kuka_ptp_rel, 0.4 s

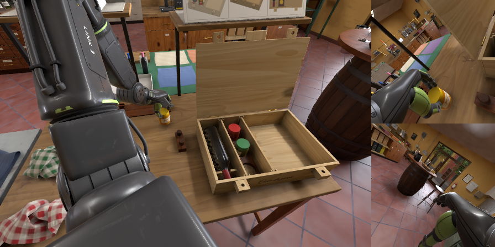R joints -29 63 57 124 76 -62 5, 403 -442 228, 41 4 -91, 90 11 41, 96, tips 15 -12 123, 21 106 124, 4 106 125, -13 107 122, -28 104 102. L joints -10 137 -59 127 145 31 -4, 292 550 86, 14 8 -99, -85 -50 -17, 39, tips 15 -20 124, 24 -73 126, 6 -76 125, -10 -43 56, -22 -42 50. Torso joints 366. Base. Head 55 45. Camera 66 67 537, 41 58 -71, 82 -58 0

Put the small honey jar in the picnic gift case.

L: PTP_REL {A1 0.63, A2 0.87, A3 -0.13, A4 0.30, A5 -0.17, A6 -0.69, A7 0.44}
L: GRIP(24.1)
L: SET_thumb({thumb_x 0.0, thumb_y -6.1, thumb_z -2.0})
L: SET_index({index_x 0.1, index_y 2.0, index_z -0.6})
L: SET_middle({middle_x 0.0, middle_y 2.0, middle_z -1.0})
